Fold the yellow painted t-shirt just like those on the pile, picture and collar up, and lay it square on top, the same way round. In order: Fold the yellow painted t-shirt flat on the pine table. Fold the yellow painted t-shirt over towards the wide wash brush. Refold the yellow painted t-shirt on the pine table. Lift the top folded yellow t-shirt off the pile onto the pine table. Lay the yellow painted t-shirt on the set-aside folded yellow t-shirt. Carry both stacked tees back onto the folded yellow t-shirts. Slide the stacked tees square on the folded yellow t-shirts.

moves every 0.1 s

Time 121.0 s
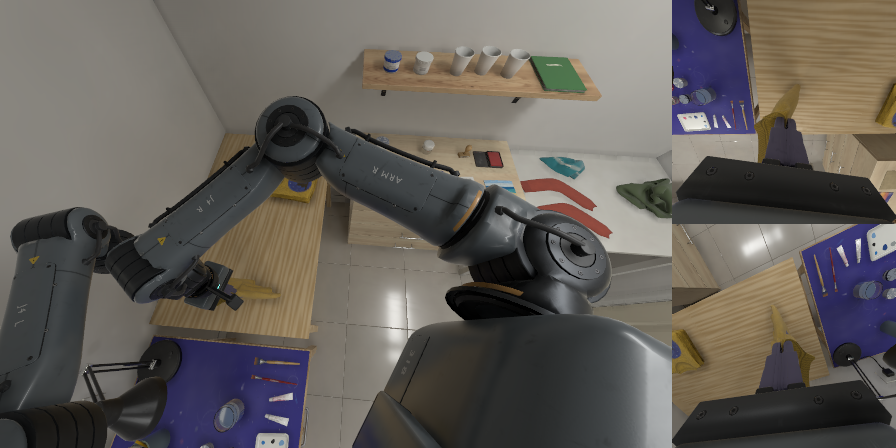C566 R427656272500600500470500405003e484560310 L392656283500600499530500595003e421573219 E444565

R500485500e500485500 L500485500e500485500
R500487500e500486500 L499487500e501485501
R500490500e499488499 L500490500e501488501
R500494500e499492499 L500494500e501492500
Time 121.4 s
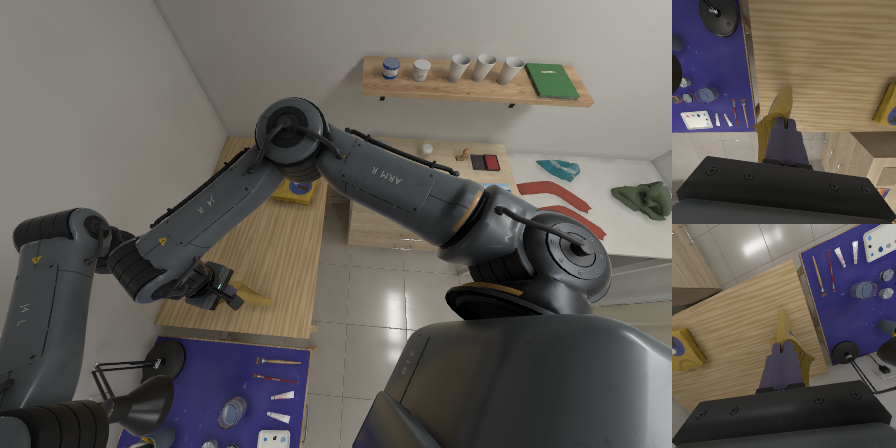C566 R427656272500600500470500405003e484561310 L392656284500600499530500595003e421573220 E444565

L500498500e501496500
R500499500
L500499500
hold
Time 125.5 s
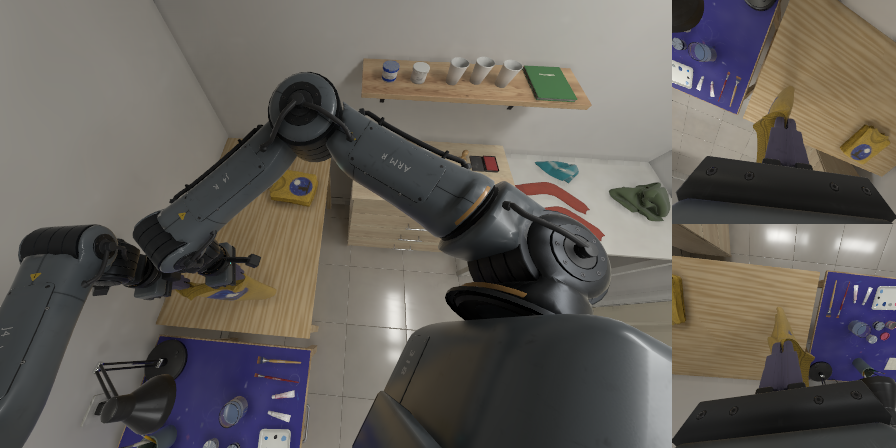C566 R431657285500600500521500402003e489557317 L394657278500600500479500598003e414569211 E444565

R501499514500484500500 L506499493500484500500e494493490
R499499514500484500500 L506499493500484500500e494492491
R500500514501483500500 L508500493500484500500e495493492
R499499514501483500500 L508499494500483500500e495493492
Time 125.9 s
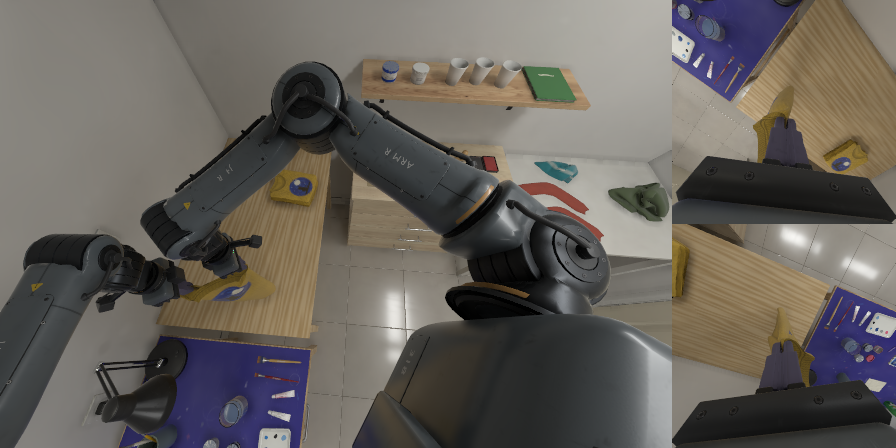C566 R431658291500600500545500411003e491556318 L398658275500600500456500590003e412568206 E444565

R498501513500483500500 L509501494500483500500e497493493
R499501512500483500500 L510501494499483499500e497494495
R496498513500483501500 L510498496500483500500e498492495
R497500512500483500500 L511500495500483500500e499493496
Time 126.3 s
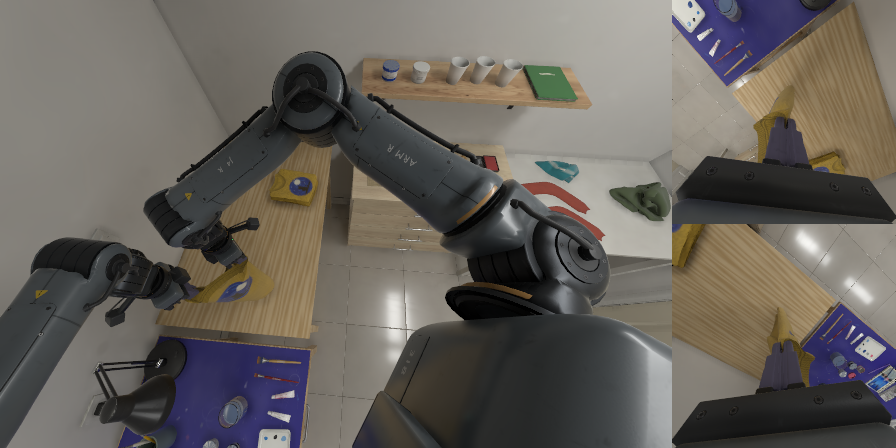C566 R430656297500600500567500425003e492553319 L402656272500600500434500575003e410563204 E444565

R496499511500483500500 L511499496500483500500e498491495
R495500511500484500500 L511499496500483500500e499494497
R495499510500484500500 L512500496500483500500e499495497
R495499509500484500500 L512500498500484499500e500497499
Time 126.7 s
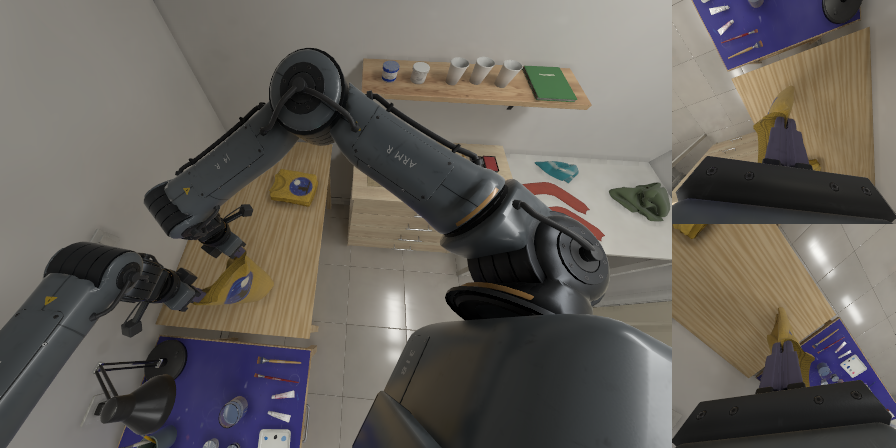C566 R428656301500600500583500445003e491551318 L407656270500600500417500555003e410560202 E444565

R495500508500485500500 L512500498500485499500
R494500508501485501500e498501498 L512499499500485500500
R494500506500485500500e499505500 L512500499500485500500e500498500
R495500506500486500500 L512500500500486500500e502494503
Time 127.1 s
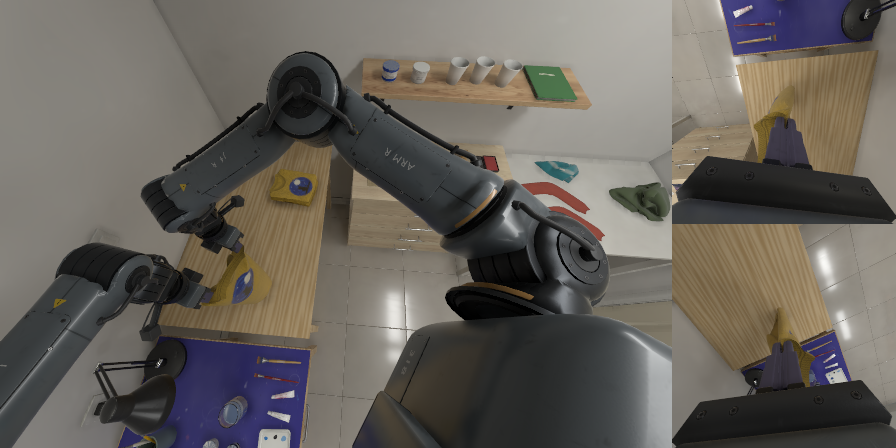C566 R425656304500600500594500465003e491551317 L412656270500600500406500535003e409560202 E444565

R495500506500487500500 L511499500500487500500e501495501
R495499505500488500500 L510499501500488500500e500502501
R495499504500489500500e498503499 L510500501500489500500e501504501
R495499503500489501500e499507501 L509500501500489500500e501502502
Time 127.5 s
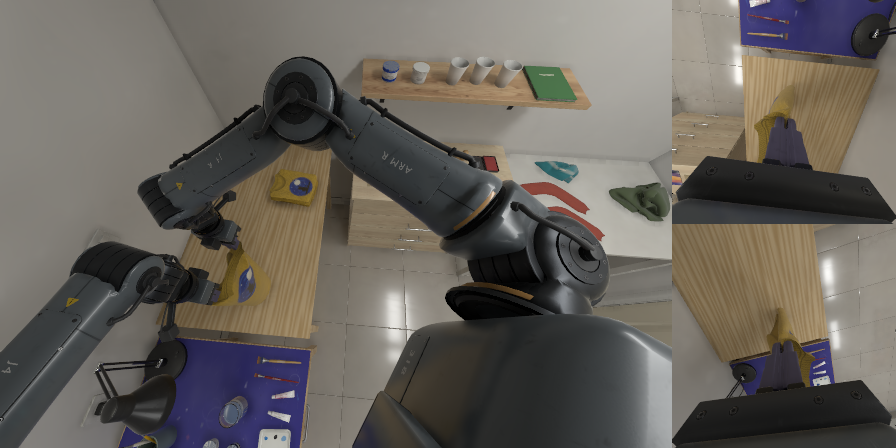C566 R423656306500600500598500481003e490552316 L416656270500600500402500519003e410560202 E444565

R497501503500491500500 L508500501500491500500e501499502
R498500502500495500500 L505500501500495500500e501497502
R499500500 L501500500e501496501
Le500499500
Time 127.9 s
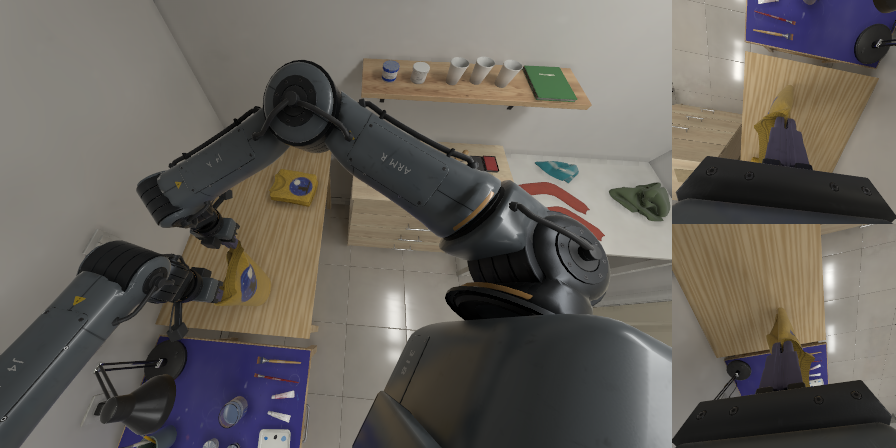C566 R422656307500600500599500490003e489553316 L419656270500600500401500510003e410559203 E444565

hold
hold
hold
hold
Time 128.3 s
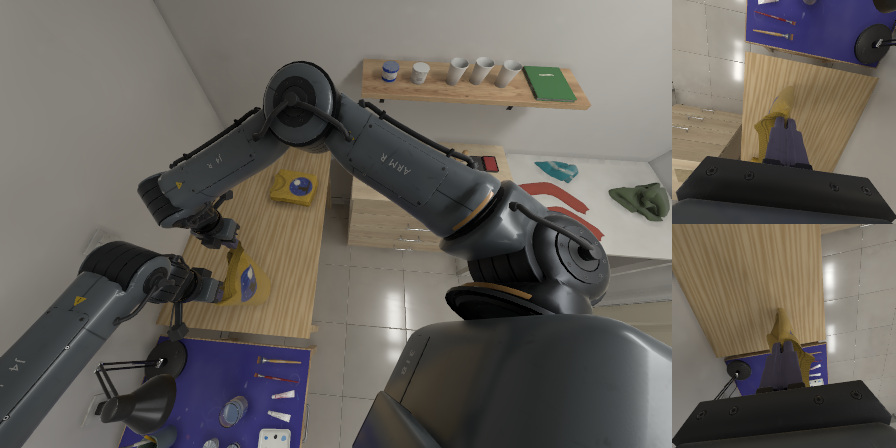C566 R422657307500600500599500489003e489553316 L419657270500600500401500511003e410560203 E444565

hold
hold
hold
L500500500500499500500
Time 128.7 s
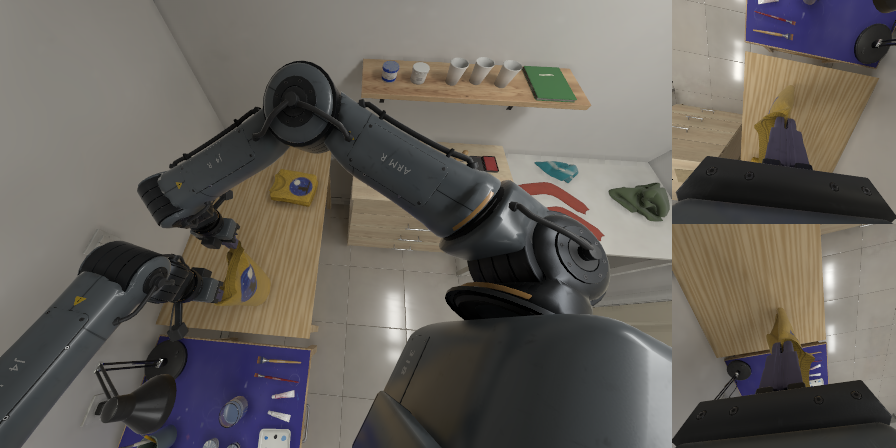C566 R422657307500600500599500489003e489553316 L419657270500600500401500510003e410560203 E444565

hold
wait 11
R499500500
R497502500 L497502500
R495504500 L494504500
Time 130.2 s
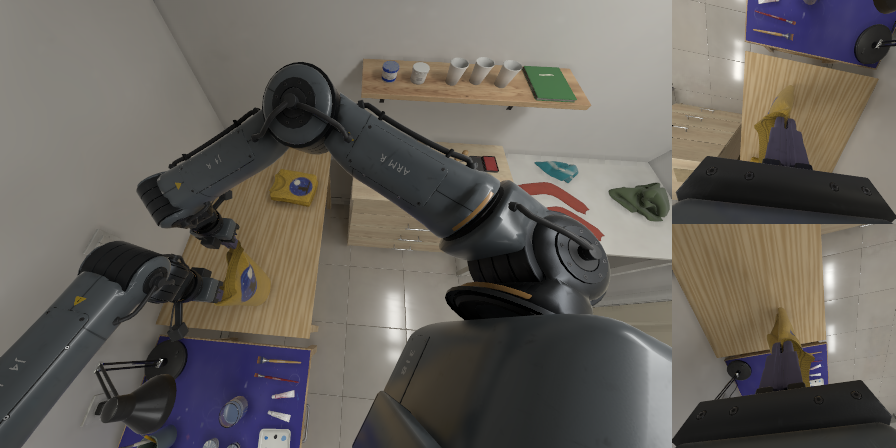C566 R422657307500600500599500489003e489554315 L418657270500600500400500510003e410560203 E444565

R493506501 L493506501
R492508501 L493508501
R495510500 L495510500
R500511500e500512502 L499511500
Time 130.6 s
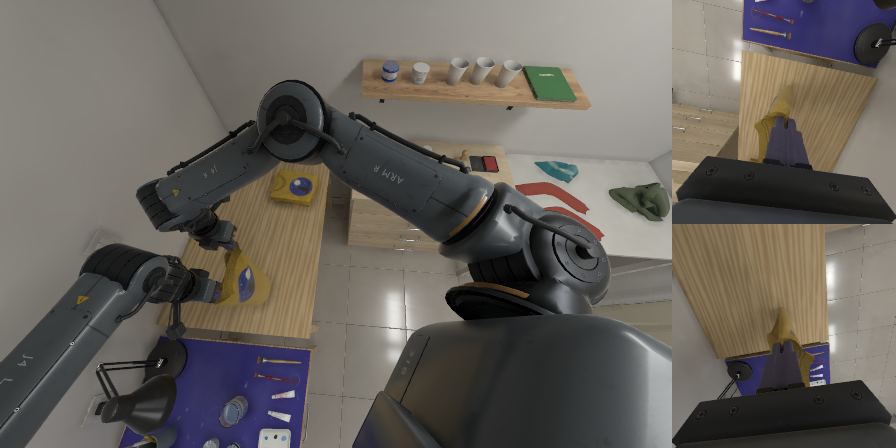C566 R419661307500600500599500489003e486557313 L415661271500600500400500510003e410562203 E444565

R504512500e503514507 L504512500
R508513500 L508513499
R511514499 L512514499
R515516499 L515515499
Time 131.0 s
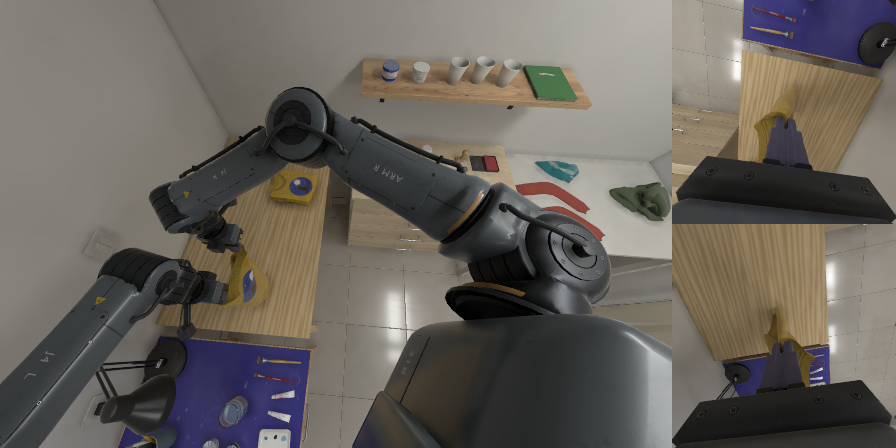C566 R422666307500600500599500489003e488561316 L418666270500600500400500510003e410565204 E444565

R518516498 L518516499
R519517498 L520517499
R521519498 L521519498e503510507
R522520498 L522520498e504511507
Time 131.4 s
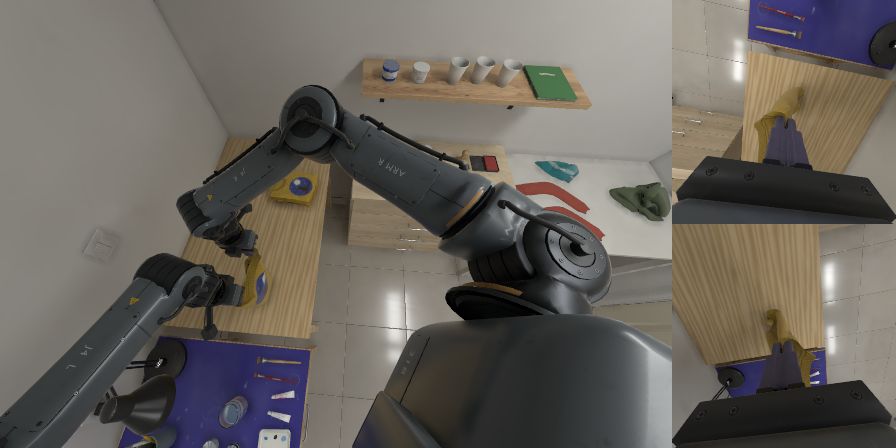C566 R431673306500600500599500489003e492564321 L427673270500600500400500510003e412570206 E444565

R523520498 L523520498e504513505
R523520499 L523520498e505514507
R524522498 L523522498e506515508
R523521498 L523521498
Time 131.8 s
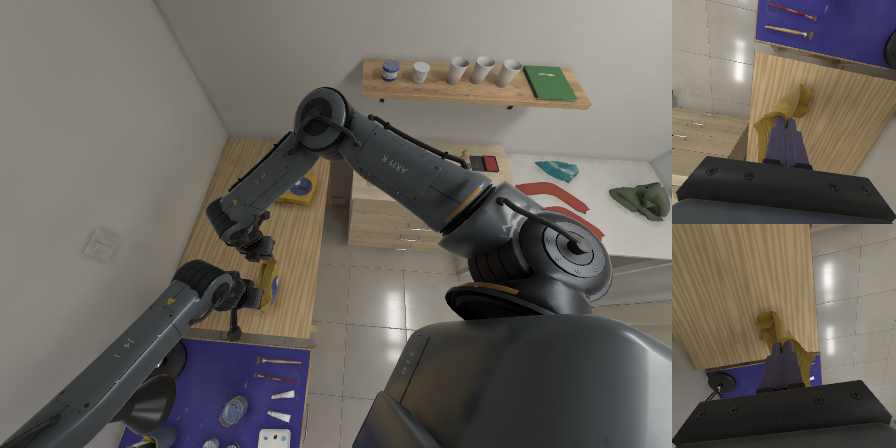C566 R441683305500600500599500489003e497569326 L437683269500600500400500510003e414576210 E444565

R523521498 L523521498
R522521498 L523521498
R521520498 L522520499
R520518498e514518510 L519518498
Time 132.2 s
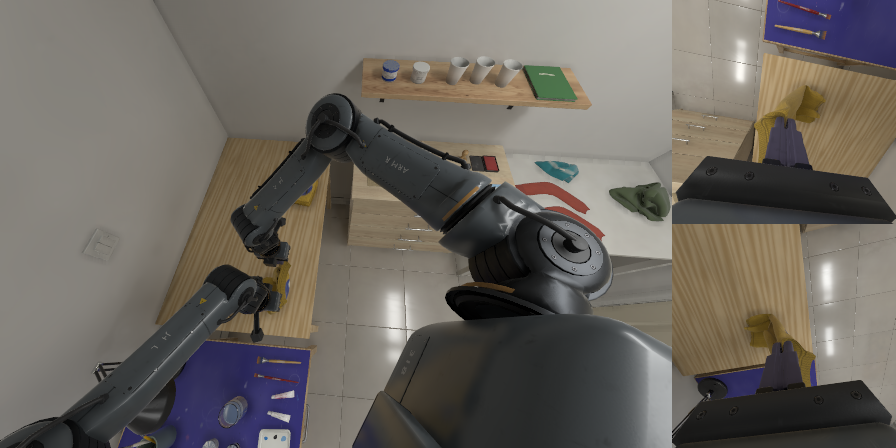C566 R451692304500600500599500489003e501574330 L448692268500600500400500510003e417584213 E444565

R518516499e515521510 L516516498
R514514499e512518507 L514513499
R507507499e506512503 L508507500
L502502500
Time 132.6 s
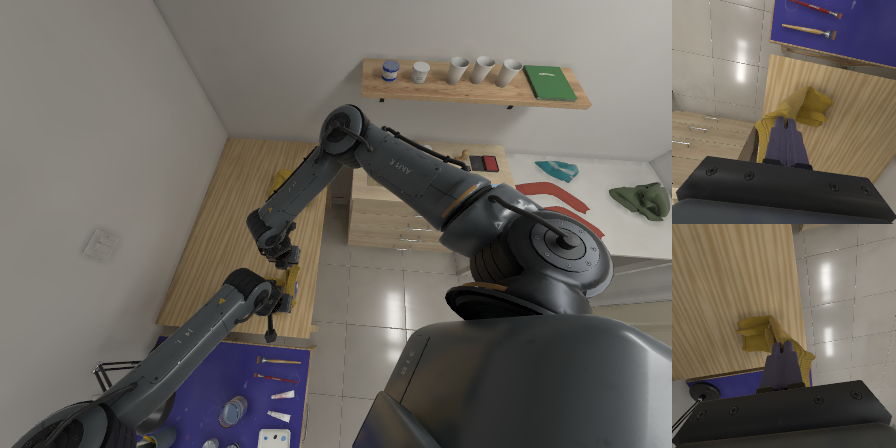C566 R457698303500600500599500489003e506581333 L453698267500600500400500510003e420588215 E444565

R499500500
hold
hold
hold
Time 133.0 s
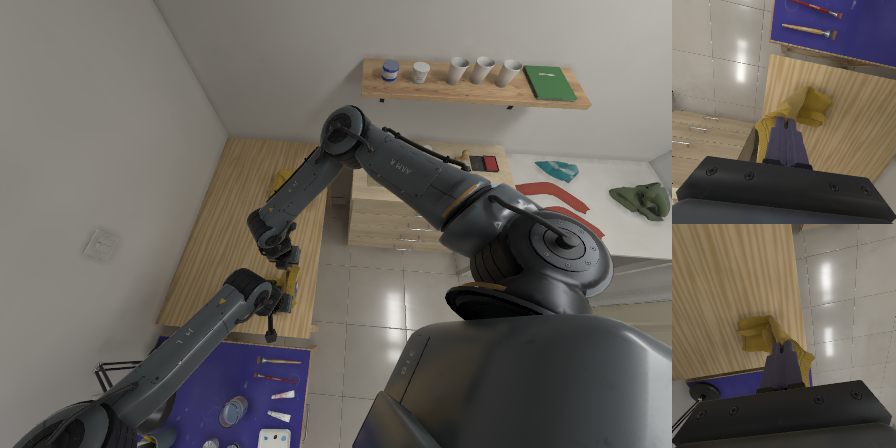C566 R457698303500600500599500489003e506582333 L453698267500600500400500510003e420588215 E444565

hold
hold
hold
hold
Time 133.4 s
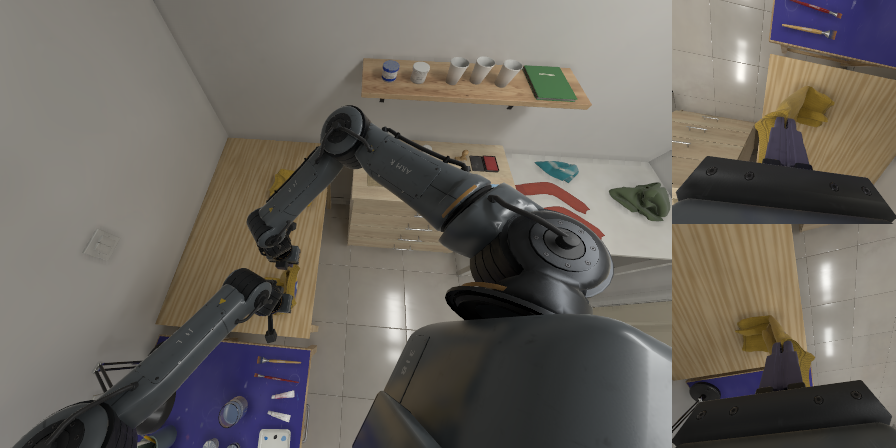C566 R457698303500600500599500489003e506582333 L453698267500600500400500510003e420588215 E444565

hold
hold
hold
hold
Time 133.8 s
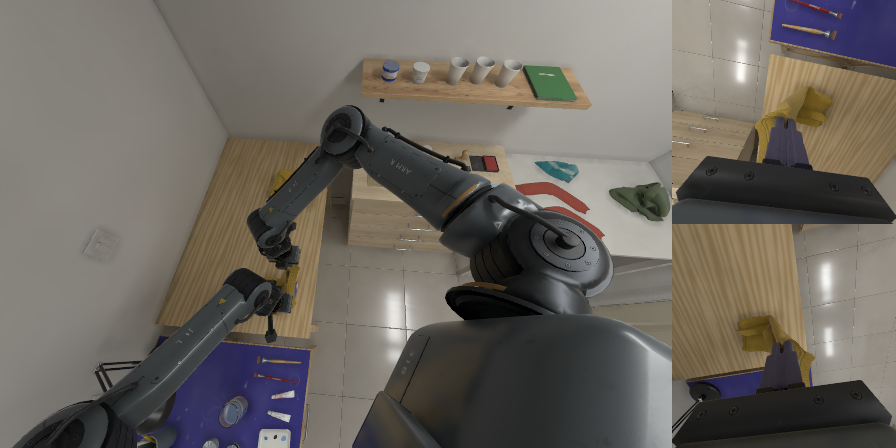C566 R457698303500600500599500489003e506582333 L453698267500600500400500510003e420588215 E444565

hold
hold
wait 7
R501500502 L501500501500501500500 B500500502
R504500503500501500500 L502500503 B500500505
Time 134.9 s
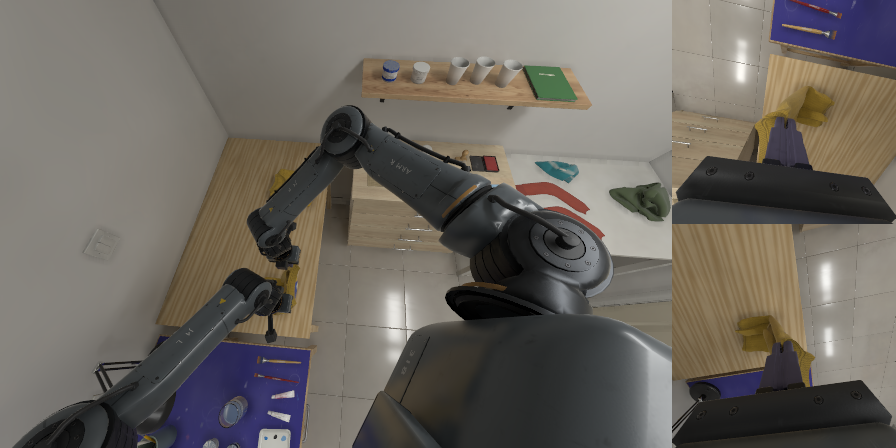C566 R457698304500600500599500489003e506582333 L453698267500600500401500510003e420588215 E444565

R506500505 L503500505500502500500 B500500509
R508500507500502500500 L505500507500502500500 B500500512
R510499508500503500500 L507500509500503500500 B500500515
R512499509500504500500 L508500510500504500500 B500500518
